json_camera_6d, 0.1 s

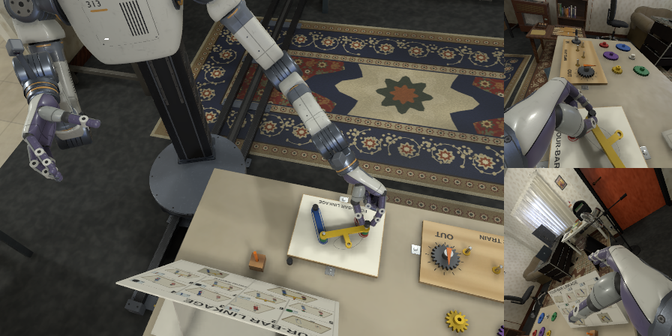R -335 -41 705, 87 46 -17, -49 78 -40, 96, tips 15 -12 123, 21 106 124, 4 106 125, -13 107 122, -28 104 102. L 291 132 944, -1 98 21, -99 -5 16, 4, tips 15 -33 124, 16 -60 125, 7 -45 64, -10 -42 57, -22 -41 52. Base. Camera 949, -10 -57 -82
{"right": {"position": [-0.335, -0.041, 0.705], "rotation": [0.051, -0.430, -0.902, -0.486, 0.778, -0.398], "gripper": 0.096, "thumb": [0.015, -0.012, 0.123], "index": [0.021, 0.106, 0.124], "middle": [0.004, 0.106, 0.125], "ring": [-0.013, 0.107, 0.122], "little": [-0.028, 0.104, 0.102]}, "left": {"position": [0.291, 0.132, 0.944], "rotation": [-0.166, 0.201, -0.965, -0.986, -0.048, 0.159], "gripper": 0.004, "thumb": [0.015, -0.033, 0.124], "index": [0.016, -0.060, 0.125], "middle": [0.007, -0.045, 0.064], "ring": [-0.010, -0.042, 0.057], "little": [-0.022, -0.041, 0.052]}, "base": [0.000, 0.000, 0.000]}

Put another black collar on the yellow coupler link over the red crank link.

{"right": {"position": [-0.335, -0.041, 0.705], "rotation": [0.051, -0.430, -0.902, -0.486, 0.778, -0.398], "gripper": 0.096, "thumb": [0.015, -0.012, 0.123], "index": [0.021, 0.106, 0.124], "middle": [0.004, 0.106, 0.125], "ring": [-0.013, 0.107, 0.122], "little": [-0.028, 0.104, 0.102]}, "left": {"position": [0.290, 0.134, 0.948], "rotation": [-0.166, 0.201, -0.965, -0.986, -0.048, 0.159], "gripper": 0.000, "thumb": [0.016, -0.040, 0.122], "index": [0.016, -0.053, 0.123], "middle": [0.007, -0.045, 0.064], "ring": [-0.010, -0.042, 0.057], "little": [-0.021, -0.041, 0.051]}, "base": [0.000, 0.000, 0.000]}
